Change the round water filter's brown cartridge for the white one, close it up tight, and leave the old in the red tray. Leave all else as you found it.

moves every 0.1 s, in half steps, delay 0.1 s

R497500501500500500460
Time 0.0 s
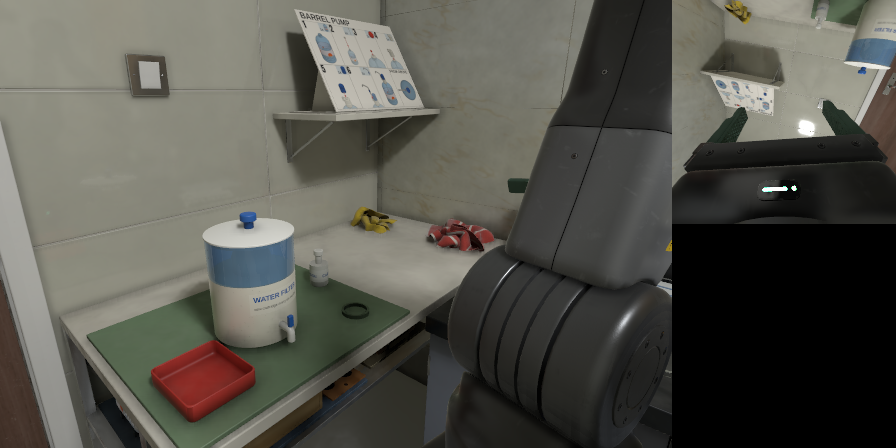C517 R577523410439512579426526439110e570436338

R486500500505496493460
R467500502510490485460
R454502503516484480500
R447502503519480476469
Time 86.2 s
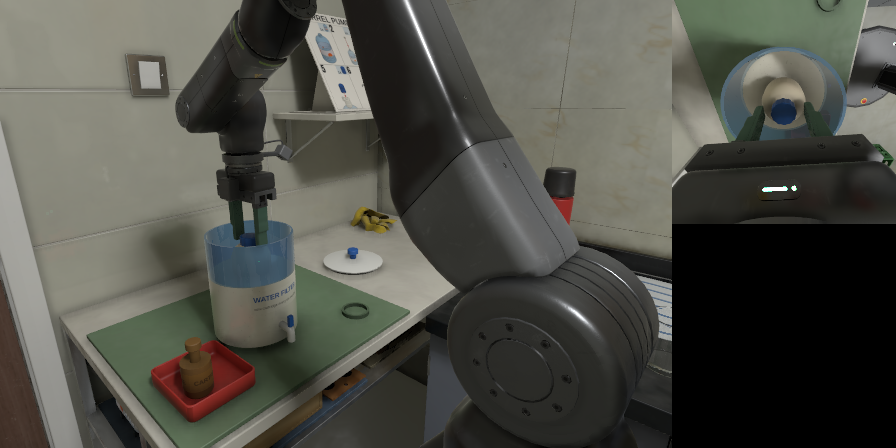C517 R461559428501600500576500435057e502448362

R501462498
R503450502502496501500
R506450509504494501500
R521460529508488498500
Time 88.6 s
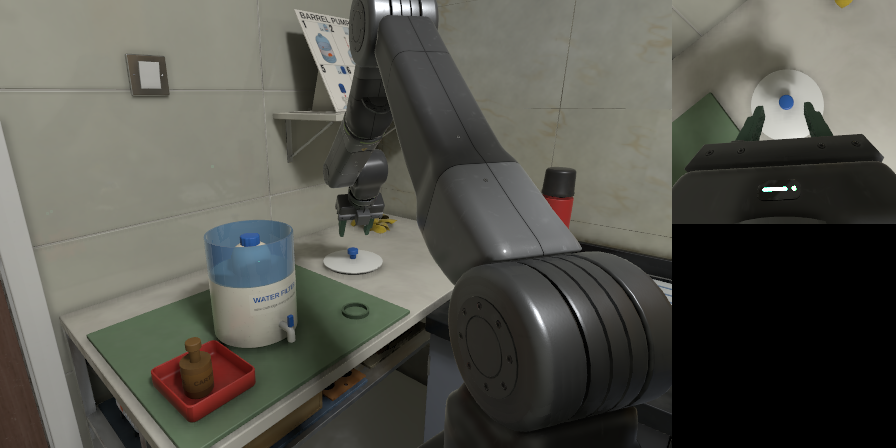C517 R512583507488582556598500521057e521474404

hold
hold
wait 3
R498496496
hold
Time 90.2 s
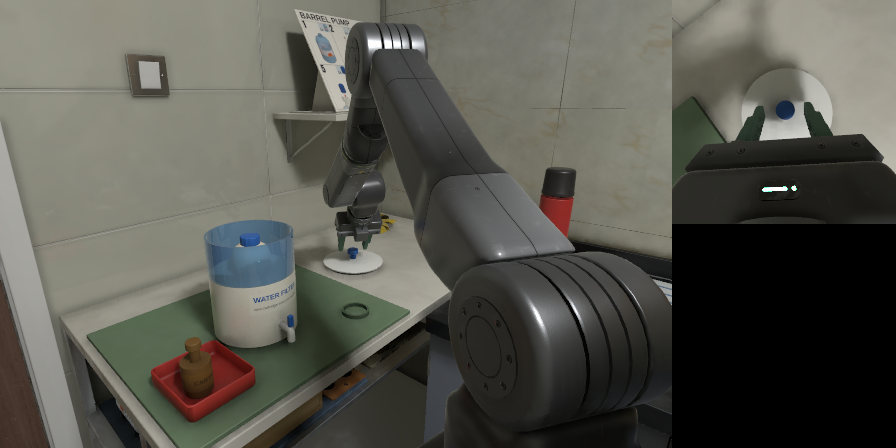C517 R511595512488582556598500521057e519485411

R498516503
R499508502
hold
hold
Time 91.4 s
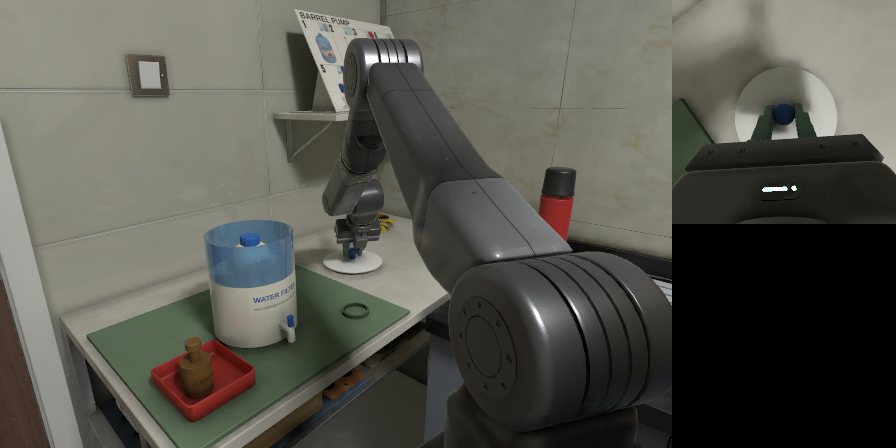C517 R511599514488582556598500521029e519488412

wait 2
R498480499
R498460496502498501500
R495438489500496500500
R491426482498492499500
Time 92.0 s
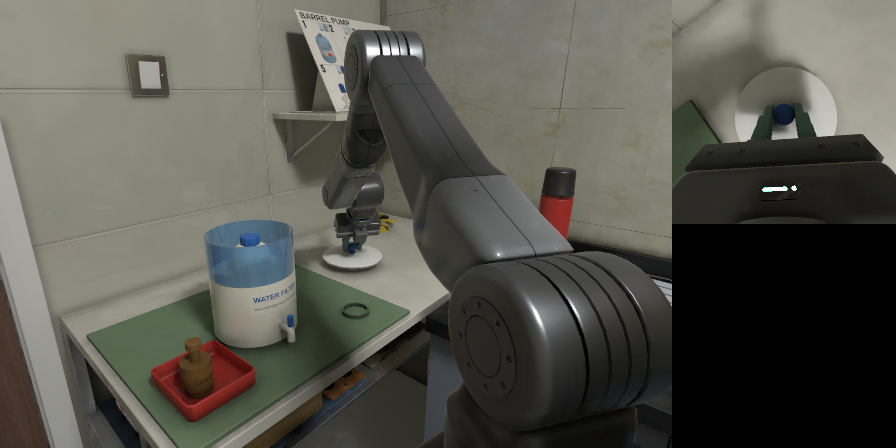C517 R510593513487582556598500522029e519485411

R479418466498488499500
R471416451498488499500
R464416439498486499500
R460422431498486499500
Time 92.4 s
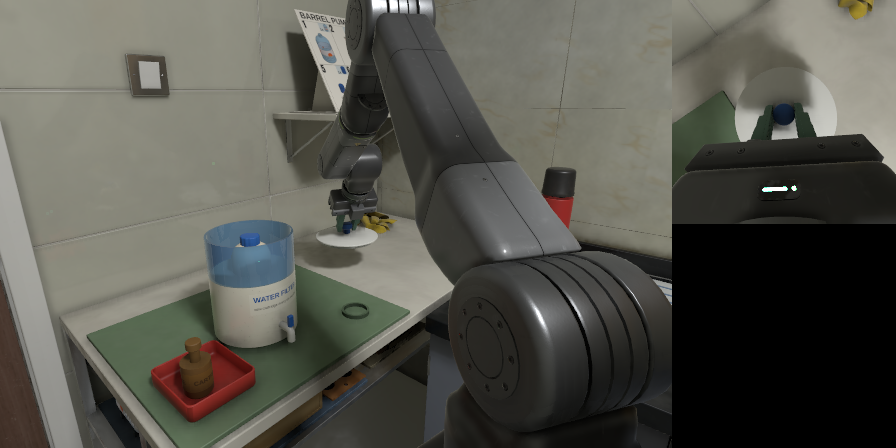C517 R504574504483583553595500531029e519468399

R459430426498486499500
R456434423498486499500
R455438421497486501500
R453440419497486501500
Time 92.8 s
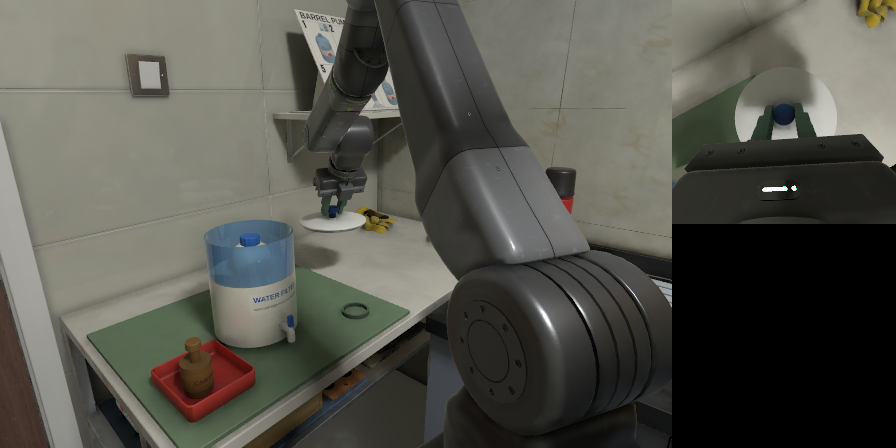C517 R495560488478584550591500541029e519455384

R452444418498486499500
R451448416498486499500
R452452414498486499500
R451454413498486499500
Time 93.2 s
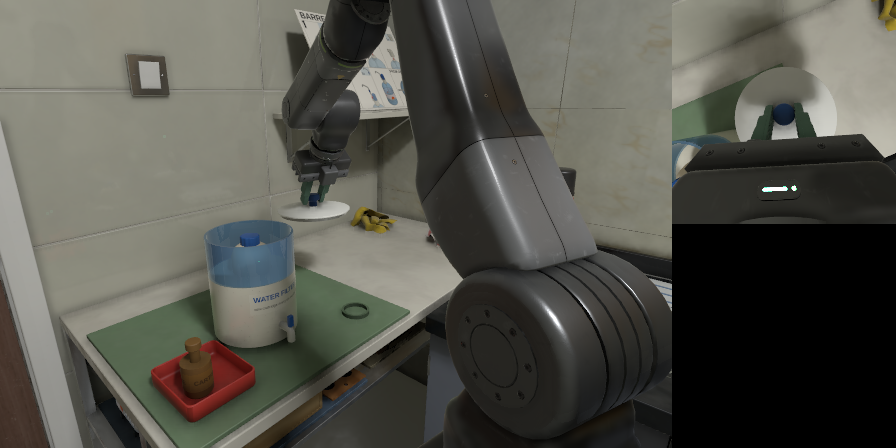C517 R484548470474584547587499550029e519445369

R449458412498486499500
R449462412497486501500
R450466410497486501500
R449472409498486499500
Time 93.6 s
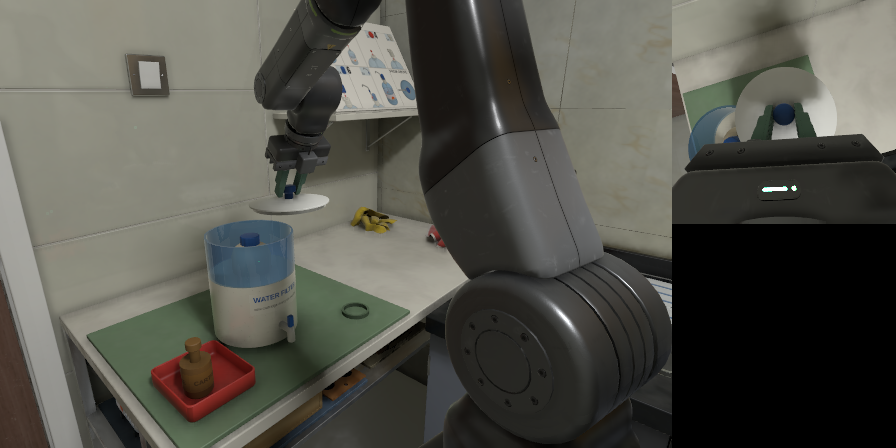C517 R473540451469585543581500559029e520439354

R449482409498486499500
R451492413497488501500
R461508427497490501500
R471522446498492499500
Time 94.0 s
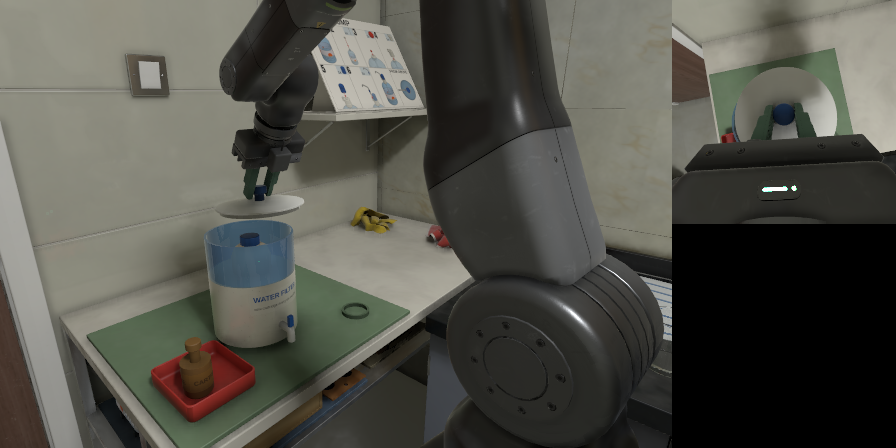C517 R462539433466586539575500566029e521436344

R484528470498494499500
R495524487
R499512497
hold
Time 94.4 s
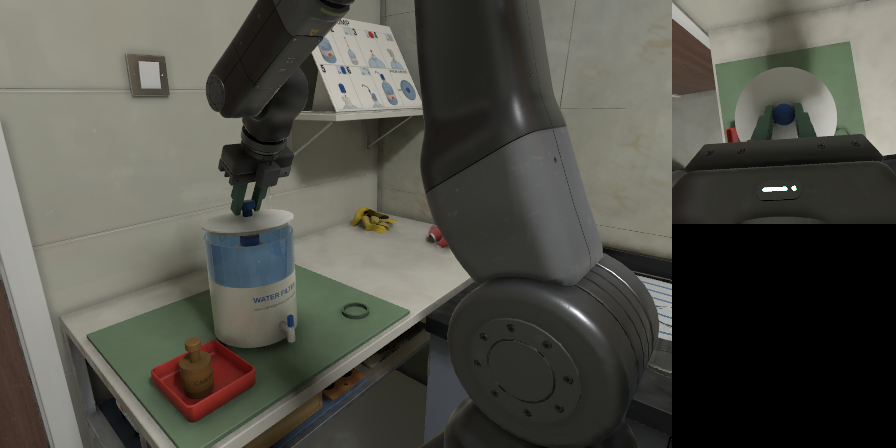C517 R460544429466586537574500568029e519437345

R503498499
hold
hold
R501498498
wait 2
R503498499
R503500499
hold
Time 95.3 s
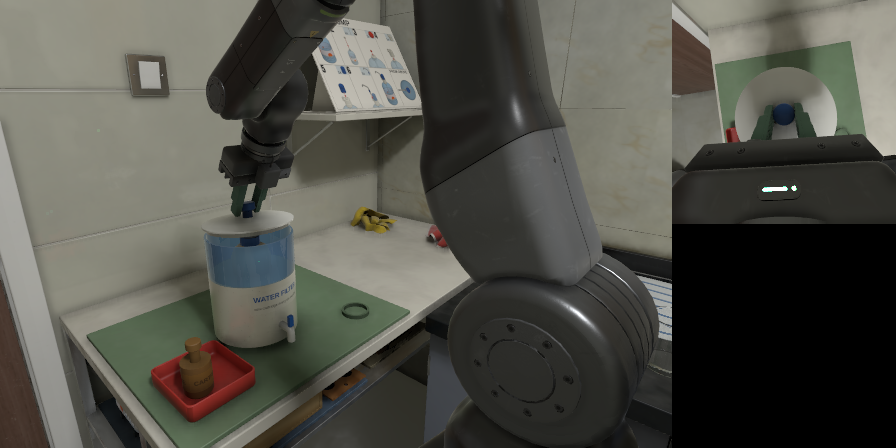C517 R460544429466586537574500568029e519437345

hold
hold
R503506499
R503512499
R499512502
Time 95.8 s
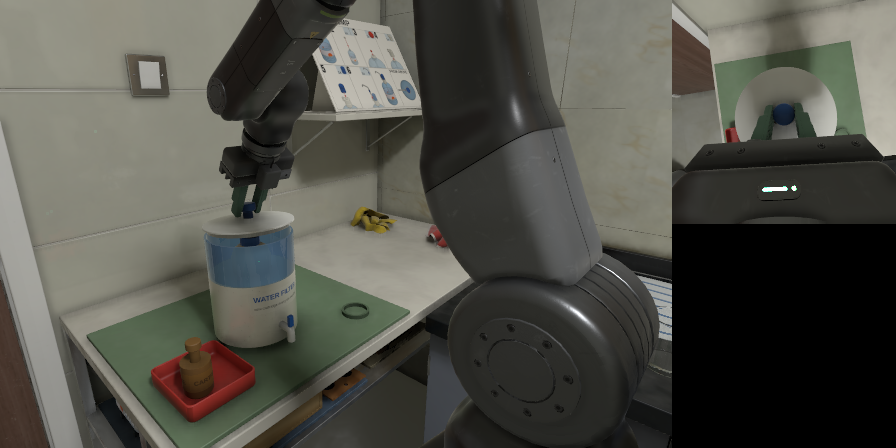C517 R460545429466586537574500568029e518437346

R497506505502500501500
R498504503
R500506500502500501500
R502506497504500505500
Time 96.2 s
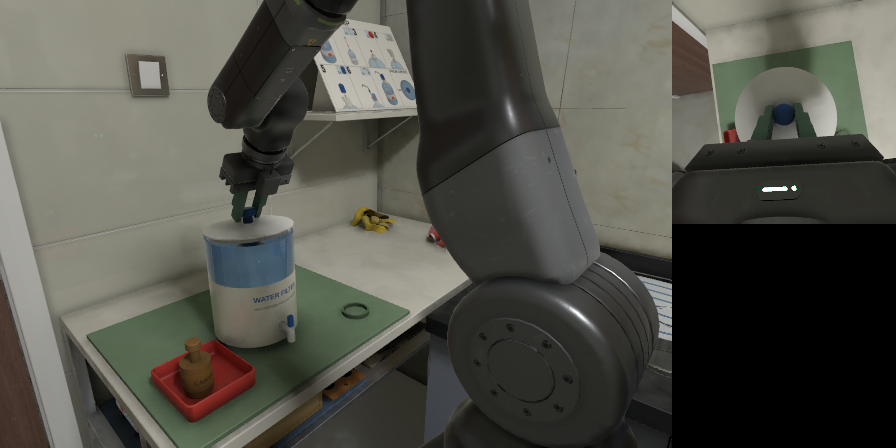C517 R459547430466586538574500568029e517438347

R502506497507500507500
R504506498507500507500
R502508497
R502504497502500501500
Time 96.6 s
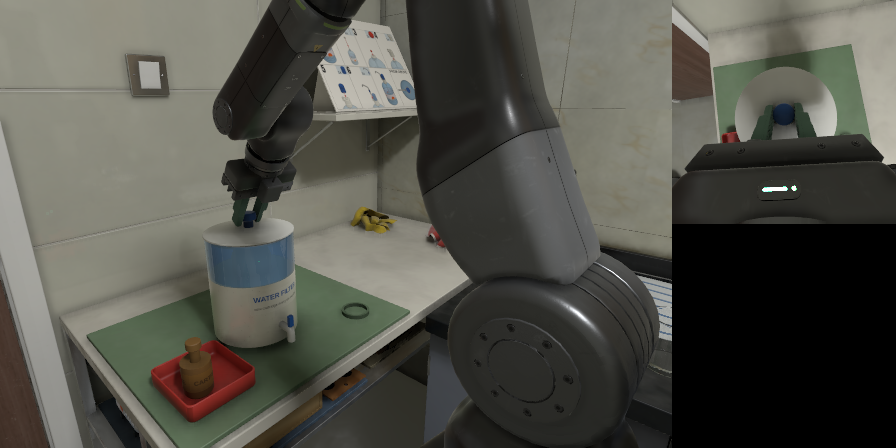C517 R460549430462582542574500568029e517438347

R502504497
hold
hold
R501502498498500499527
hold
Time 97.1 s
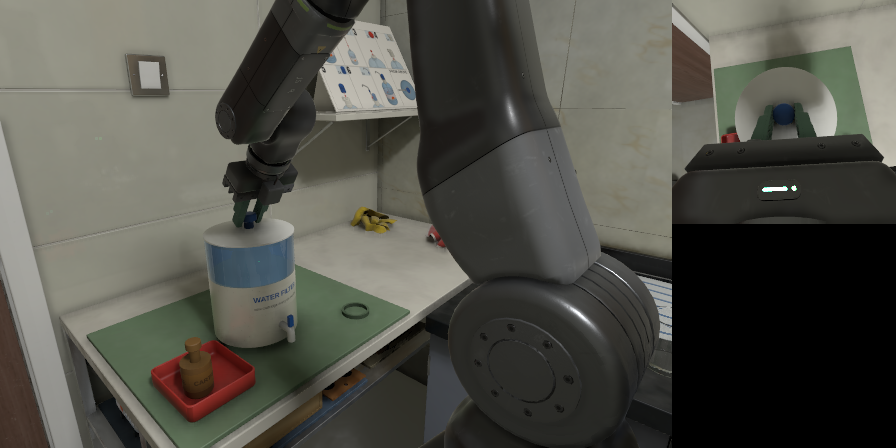C517 R460549429461582542574500568029e517438347

hold
R501500498
hold
hold
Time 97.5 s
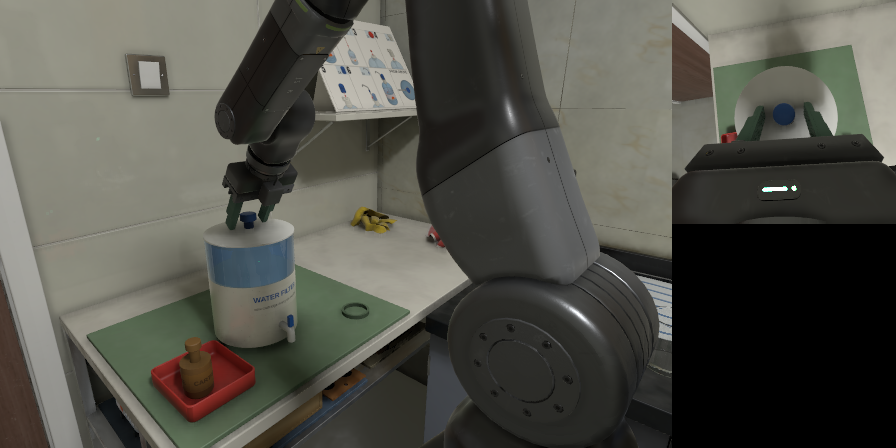C517 R460549429462582542574500568056e517438347

hold
hold
R502482497
R505464496
R508446491
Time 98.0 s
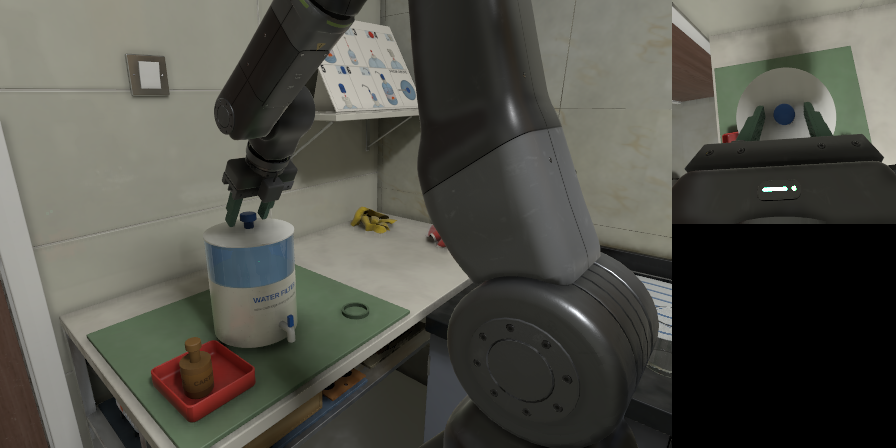C517 R460547429462582542574500568056e518437346

R511432488
R517424482
R519426479
R518436481
